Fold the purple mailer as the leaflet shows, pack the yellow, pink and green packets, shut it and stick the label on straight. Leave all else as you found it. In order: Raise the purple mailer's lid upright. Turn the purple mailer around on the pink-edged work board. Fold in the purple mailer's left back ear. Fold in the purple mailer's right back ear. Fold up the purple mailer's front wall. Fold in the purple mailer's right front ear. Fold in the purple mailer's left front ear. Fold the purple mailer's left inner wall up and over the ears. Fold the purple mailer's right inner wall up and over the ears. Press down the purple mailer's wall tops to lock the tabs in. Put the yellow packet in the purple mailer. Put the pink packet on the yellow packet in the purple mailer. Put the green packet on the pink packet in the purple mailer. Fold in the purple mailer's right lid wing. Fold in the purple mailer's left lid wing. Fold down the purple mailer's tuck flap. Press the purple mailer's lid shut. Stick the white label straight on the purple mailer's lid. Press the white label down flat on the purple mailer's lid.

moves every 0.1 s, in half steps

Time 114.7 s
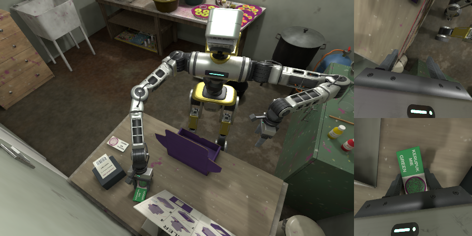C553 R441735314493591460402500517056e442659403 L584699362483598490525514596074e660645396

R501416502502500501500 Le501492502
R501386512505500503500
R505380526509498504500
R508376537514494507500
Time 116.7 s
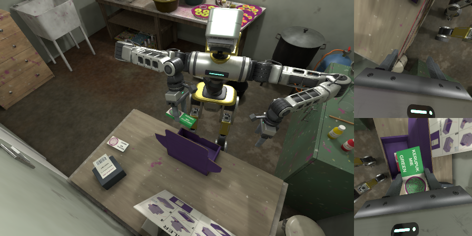C553 R494660369509592462458469415056e430618432 L584699362483598490525514596074e660644396

R540622527514486498500e497534466
R536626495519500478500e495552458
R530622473522510465500e493568458
R521612463519516464500e493572465
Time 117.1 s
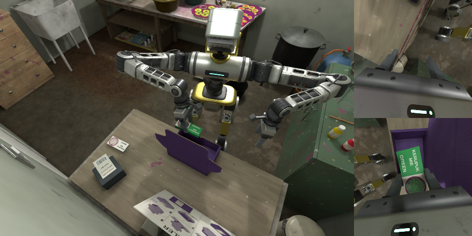C553 R502687370522594474458485411056e430628423 L584699362483598490525514596074e660644396

R513602462517518469500e493568473
R506586474509512479500e495554483
R501568487502506491500
R499538496
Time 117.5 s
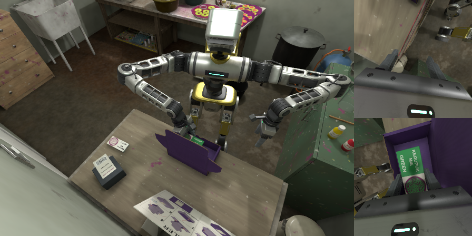C553 R504707365535591479449500414056e429640418 L584699362483598490525514596074e660644396

R499512498
hold
hold
R499528498
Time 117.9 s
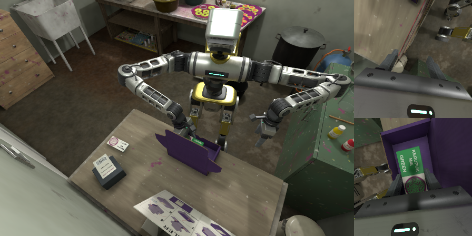C553 R504709364535591478449499414056e429641418 L584699362483598490525514596074e660644396

R501556496
R501566496
R499562498
R501550502
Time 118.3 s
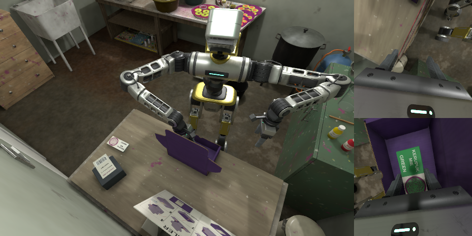C553 R504723364535591479449500414056e430647415 L584699362483598490525514596074e660644396

R501538502
R500520500
R500506500500500500514
hold
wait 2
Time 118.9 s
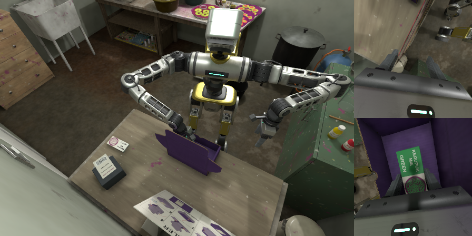C553 R504727364535591479449500414056e430650414 L584699362483598490525514596074e660644396

hold
hold
hold
hold
R499460498e496474507 L470484481502506508497
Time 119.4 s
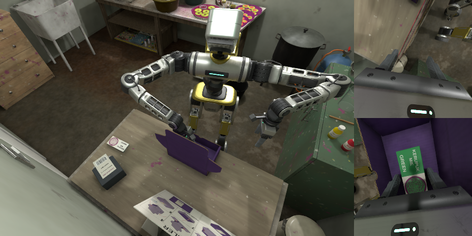C553 R504727364535591479449500414070e430650414 L584699362483598490525514596074e660644396

R498416501e492456517 L436466459506512515500
R489396513499500496500e479452539 L413458444512514522497
R475396531497498490500 L403458437515512527500
R445414552491496488500 L406460423520510528497
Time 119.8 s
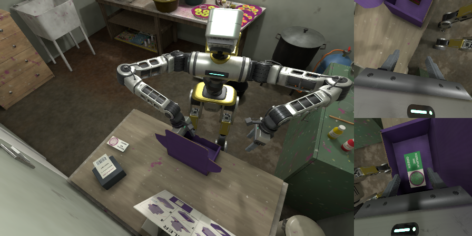C553 R502706367538590478449500414070e426641423 L567691351468595500532510594068e649637383

R415438564486496487497 L410458416524512527500
R397450556481498484500 L407446429522518527497
R391450543477500481500 L405434444518522530500
R396446527482502478497 L411442451519522532497
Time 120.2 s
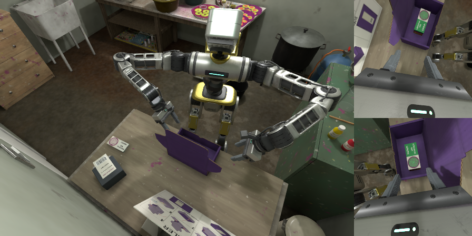C553 R481693379548581466450493414067e414648458 L547679335450584521543503590062e630637369

R405446515489502474500 L419460451521518534500
R420456509497500472497 L436490453523512531497
R439470510502498475500 L454512458521506525500
R467484507502498485497 L477514475512500515497
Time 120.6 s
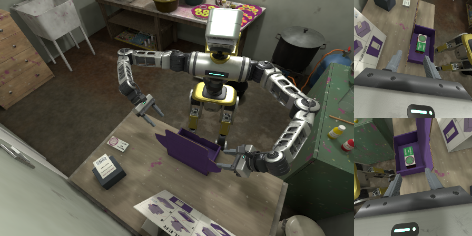C553 R463683382563568462449500414061e415653473 L532675325436566540552499585056e611644360

hold
R500498500500502500497 L502500499498498501497
hold
R498502499500500500497 L501502498500500500497
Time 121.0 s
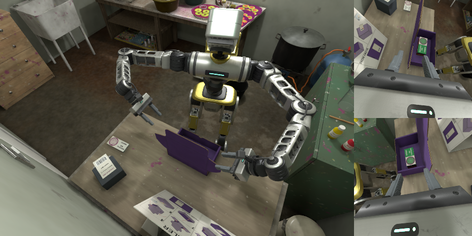C553 R462682382564567462449501414055e415653474 L531676324434564540551499586050e610645360

hold
R500500500500500500497 L500500500500500500497
hold
R500500500500500500497 L500500500500500500497
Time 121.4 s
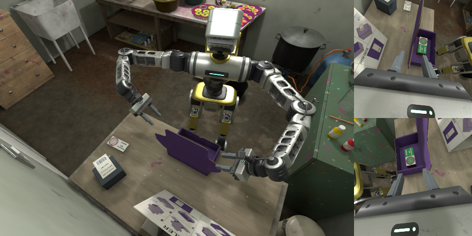C553 R462682382564567462449501414049e415653474 L531676324434564540551499586044e610646360

hold
R500500500500500500497 L500500500500500500497
R500500500
R500500500500500500497
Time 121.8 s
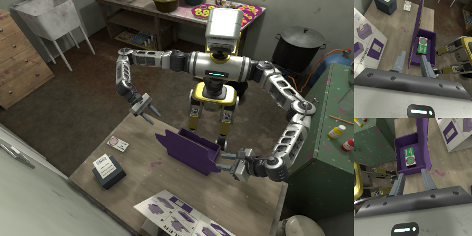C553 R462682382565567462449501414043e415653474 L531676324434564540551499586038e610646360

hold
R500500500500500500497
hold
R500500500500500500497
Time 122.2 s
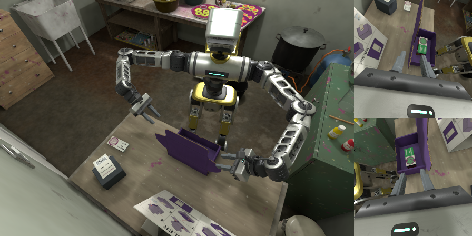C553 R462682382565567462449501414037e415653474 L531676324434564540551499586038e610646360

hold
R500500500500500500497
hold
R500500500500500500497
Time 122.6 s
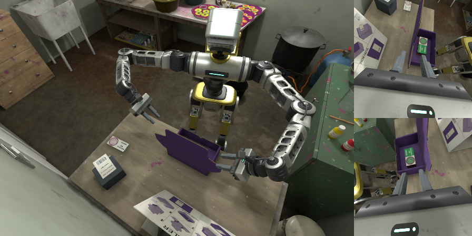C553 R462682382565567462449501414031e415653474 L531676324434564540551499586038e610646360

hold
R500500500500500500497
hold
R500500500500500500497
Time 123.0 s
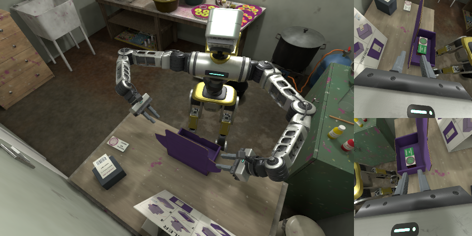C553 R462682382565567462449501414025e415653474 L531676324434564540551499586038e610646360

hold
R500500500500500500497
hold
R500500500500500500497
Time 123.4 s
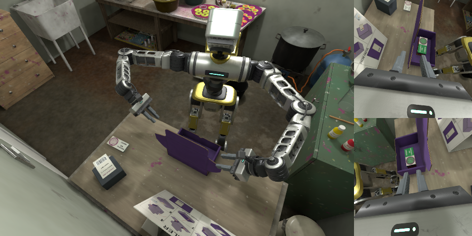C553 R462682382565567462449501414019e415653474 L531676324434564540551499586038e610646360

hold
R500500500500500500497
hold
R500500500500500500497
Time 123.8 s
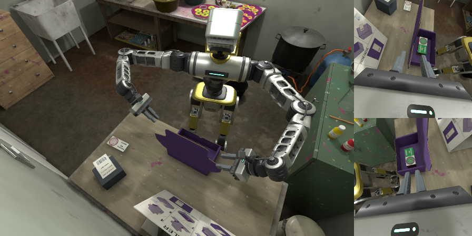C553 R462682382565567462449501414013e415653474 L531676324434564540551499586038e610646360

hold
R500500500500500500497
hold
R500500500500500500495
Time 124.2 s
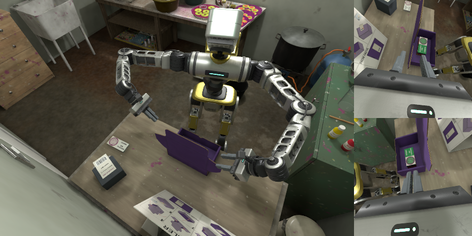C553 R462682382565567462449501414005e415653474 L531676324434564540551499586038e610646360

R489500488499500498500 L487512505
R472502470496500493500 L467530517501500498500
R464504458496500491500 L453544527
R464504449498502492500 L450548530
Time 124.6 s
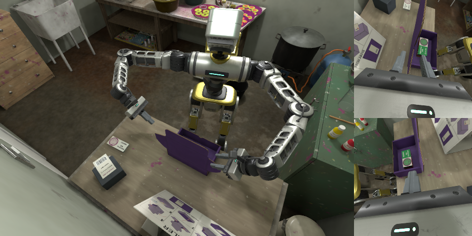C553 R456683377567563461449502414000e414652470 L525681328435564541551498586038e608648360

R471504452 L456544528e487510497
R478504456e500486461 L462538522
R486504471498500501500e501482471 L473524515
R495500487e500492492 L489510507
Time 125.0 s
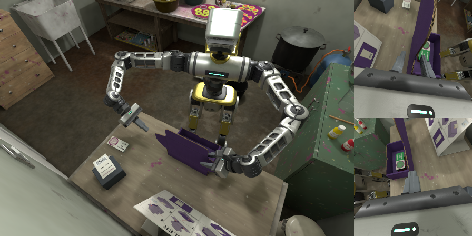C553 R451683367568562461449502414000e414649461 L517690333435564541551498586038e605650359

hold
L502500499500500500482
L500500500
hold
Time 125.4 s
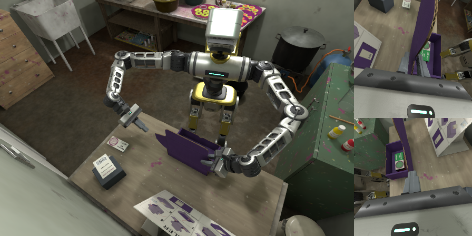C553 R451683367568562460448502414000e414650461 L516690333435564541551498586020e605650359

L500500500500500500480
hold
hold
hold
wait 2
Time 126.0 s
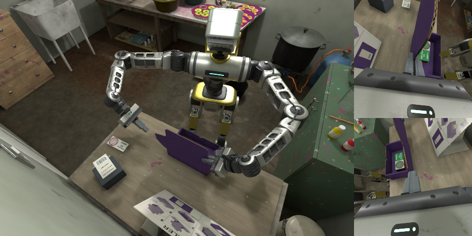C553 R451683367568562460448502414000e414650461 L516690333435564541551497586002e605650359

R524516498486500508500 L504500507491500506500
R547532492474500517500 L510500516482500511500
R556540483479500514500 L513500519481500513500
R552544476489500505510 L511500518482500511500
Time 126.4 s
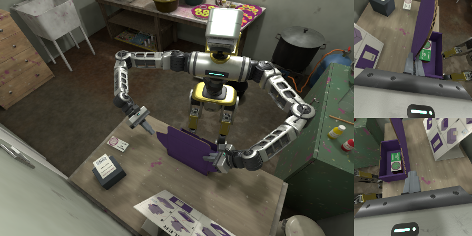C553 R460689365563561452449486415000e414651463 L518690336431564534551510586002e613650360

R537532499496500501507 L505500511487502507500
R522514529500500500523
R519506532
R524506521500500500521
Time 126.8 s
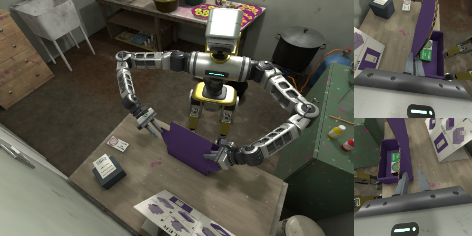C553 R466693368562560451449484416025e414652464 L519690338430564532553516584002e616650361

R533506508
R539506500502498499510
R543504491
R544504486
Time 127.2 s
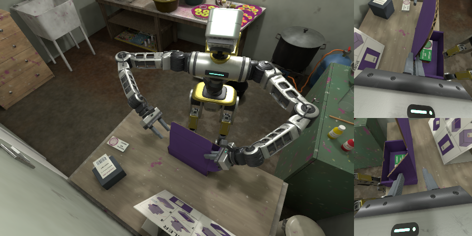C553 R474694368563561451449485415049e414652462 L519690337430564533553515584002e616651361

R541502483 L498500499
R538502480500500500491
R533500475
R526498473498502501492e506484459
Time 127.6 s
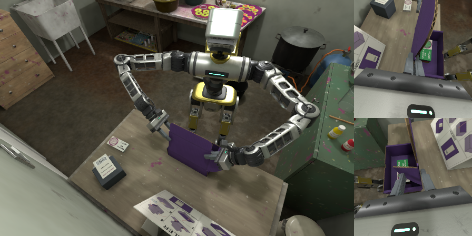C553 R482695364563561452450485415040e414650454 L519690337429564531551515584002e617650361

R520496474
R515498479500500500490
R507500486
R499498490500500500478
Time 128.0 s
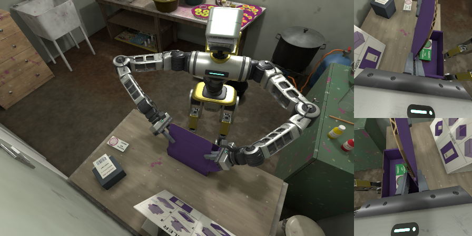C553 R485694359563561452449485415022e415648448 L519690337429564531551515585002e617650361

R496498491
R496498493
R496498493
hold
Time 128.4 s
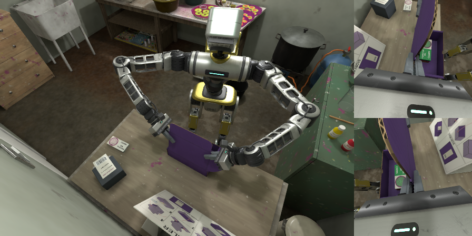C553 R484694358563561452450485415007e415648447 L519690337429564531551515585002e617650361

hold
hold
L499500502500500500520
hold
hold
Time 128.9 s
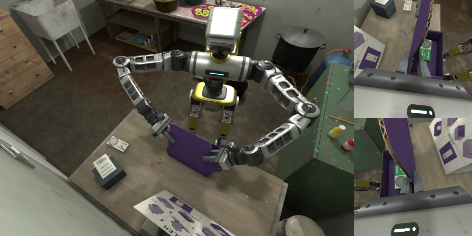C553 R484694358563561452449485415007e416648447 L519690337429564531551515585022e617650361

hold
L513490493
L532472481
L546456469
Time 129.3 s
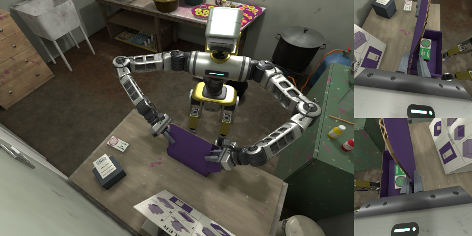C553 R484694358563561452449485415007e416648447 L522687335429564531551516585022e619649362

L550450462
L536470455501502502478
L509506448
L494544454502502501500
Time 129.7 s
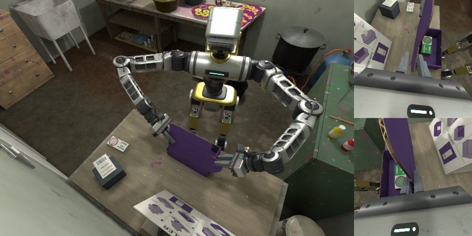C553 R484694358563561452449485415007e416648447 L529682325429563532551516584022e617648361

L499568471503500503500
L513568495501500504500
L523534519501500502496
L523510531500500500525
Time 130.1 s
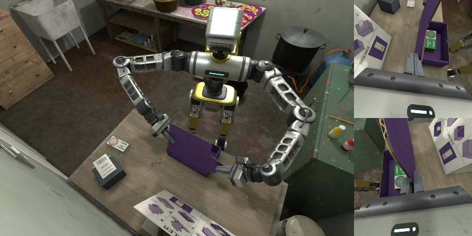C553 R484694358563561452449485415007e415648447 L531693324428561533552515584004e617655361

L512504532
L500506531500500500514
L486506533
L478504535499500498511
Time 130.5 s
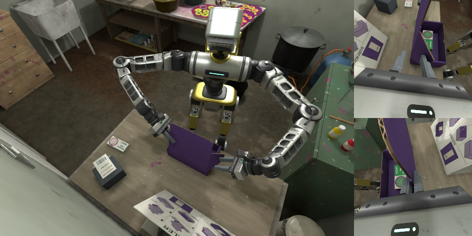C553 R485694358564561453451485414007e416648447 L532694330427560532551516584038e623655363

L470504535
L465502534502502499500
L464502530
L462500520500500500490e484494494
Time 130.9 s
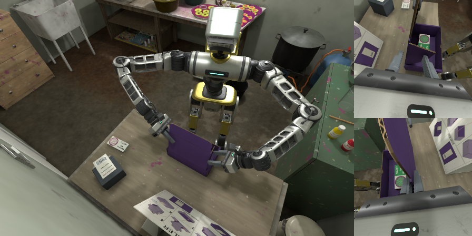C553 R484694358563561452450485415007e415648447 L525694337428561533552515584049e621655363

L462498514e480494493
L465496509501500502493e480496493
L470498506
L478500504500500500490
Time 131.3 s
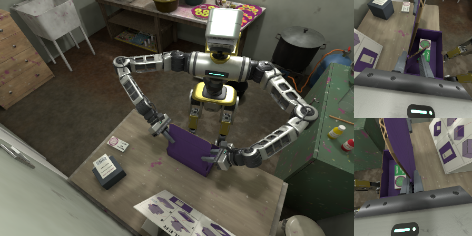C553 R484694358563561452449485415007e415649447 L518694339428561533552516584032e617654361

L487498497
L492498494500500500490
L494498491500498500490
L496500493500498500493
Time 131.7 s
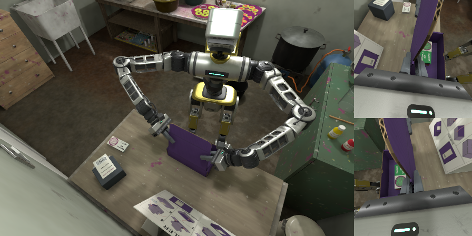C553 R484694358563561452449485415007e415649447 L516694338428561533552515584013e615654361

R502500499 L499500496498500501494
hold
hold
hold
hold
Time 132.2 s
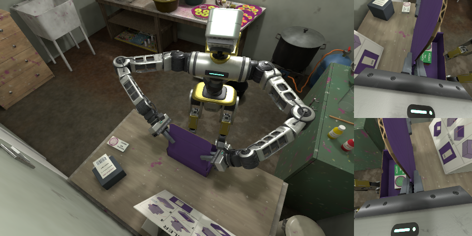C553 R484694358563561452450484415007e415649447 L516694338428561534553515584008e614654360

R502500501499504498517
R503500503499504498537
R494490518500504500500
R482478534
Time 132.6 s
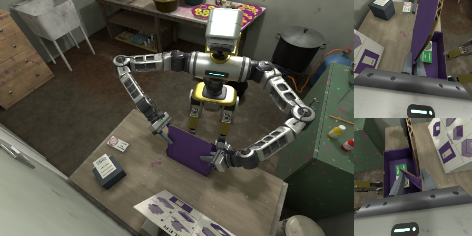C553 R483692361562561450448484416044e415648449 L515694338428561533552515584008e614654360

R464462543 L502500506491500506500
R451448544501498504460 L505502511482500511500
R451428542502496522460 L512506515475500515500
R466416538504496540468 L516510521470500520500
